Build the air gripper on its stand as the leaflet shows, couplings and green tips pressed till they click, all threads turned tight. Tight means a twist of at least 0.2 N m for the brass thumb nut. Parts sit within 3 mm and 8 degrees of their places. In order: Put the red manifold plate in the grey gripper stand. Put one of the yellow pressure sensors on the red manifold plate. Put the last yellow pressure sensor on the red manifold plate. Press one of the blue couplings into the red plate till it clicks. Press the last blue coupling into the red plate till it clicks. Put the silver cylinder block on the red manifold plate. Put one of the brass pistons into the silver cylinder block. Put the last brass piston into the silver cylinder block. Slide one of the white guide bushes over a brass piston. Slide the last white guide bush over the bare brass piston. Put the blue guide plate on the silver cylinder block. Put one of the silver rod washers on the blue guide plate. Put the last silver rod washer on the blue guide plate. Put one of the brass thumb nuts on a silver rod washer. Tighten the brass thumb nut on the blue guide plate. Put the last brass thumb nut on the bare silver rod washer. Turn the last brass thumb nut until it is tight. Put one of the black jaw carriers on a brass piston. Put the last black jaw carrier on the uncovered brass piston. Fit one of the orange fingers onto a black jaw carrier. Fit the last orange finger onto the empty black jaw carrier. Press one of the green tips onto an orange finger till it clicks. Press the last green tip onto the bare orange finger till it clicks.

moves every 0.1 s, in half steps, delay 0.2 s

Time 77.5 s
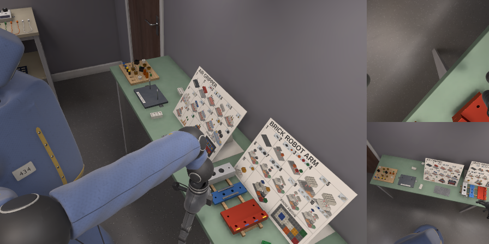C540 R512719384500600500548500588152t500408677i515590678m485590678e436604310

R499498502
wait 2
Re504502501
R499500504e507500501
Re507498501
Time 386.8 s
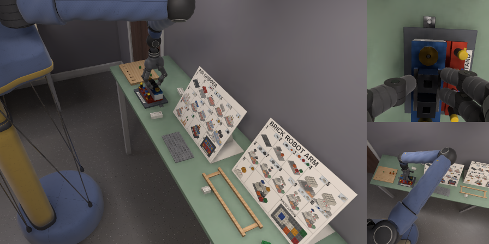C540 R463720601498600503409500458032t500472676i515526678m485527678e492577511

R497496500
hold
R495496503500502500500t500504500i500496500m500496500
R488486521499506502500t500505500i500495500m500495500
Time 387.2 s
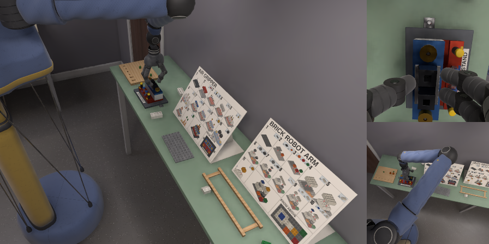C540 R463718601498600502409499458032t500472676i515527678m485527678e492576511

R483476545499512502500m500495500
R472482577496518502500i500499500m500498500
R463492606495524503500t500506498i500495498m500495498e490510607
R459500617495528503500t500502499i500498499m500498499e483516619
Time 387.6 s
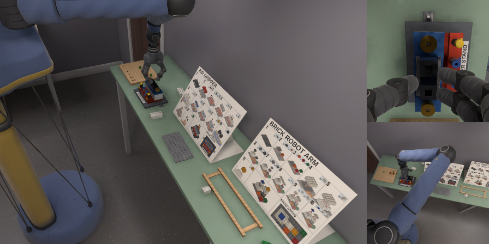C540 R460715608497600502407498464023t500476676i515522678m485522678e491576521

R459504620496528505500t500506498i500495499m500495499e477518617
R457510616496526505500t500508498i500494499m500494499
R460512616496526502500t500507498
R460520609496528502500t500495502i500503501m500504501
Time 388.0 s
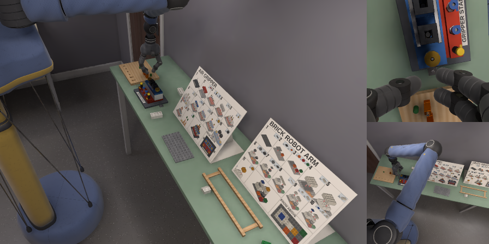C540 R452716634494600498401493484015t500481675i515519677m485518677e486580547

R461524604496526502500e458540602
R470530581496522502500i500506502e461534582
R481526554499516502500
R491512524
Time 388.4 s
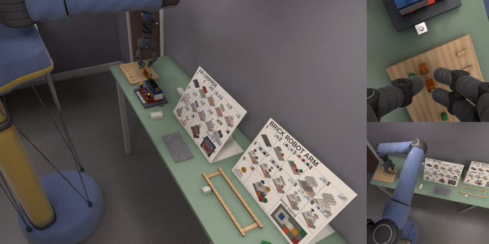C540 R444722657491599495400491504018t500479676i515519677m485520677e477588570

R496504502501502498500
hold
hold
R497508500
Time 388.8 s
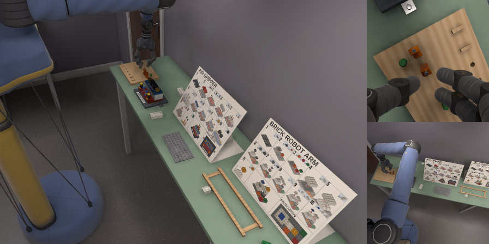C540 R443724662490599495401491510021t500478676i515521678m485521678e475590572

R498518499501498498500
R498520499
R498516499502498501500
R498522499
